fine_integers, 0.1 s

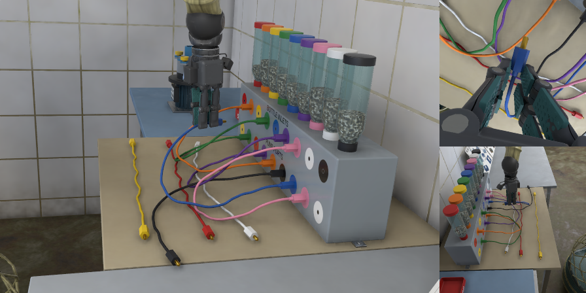R 707 -180 162, 5 1 -100, 17 -99 -1, 17. Base. Camera 327 -1335 503, 32 89 -32, 94 -32 5
70730,-18050,16160,-31195,-2676,-803,1658,0,0,0

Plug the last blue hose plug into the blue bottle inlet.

74130,-18504,16530,-31346,-221,-810,868,6,0,1
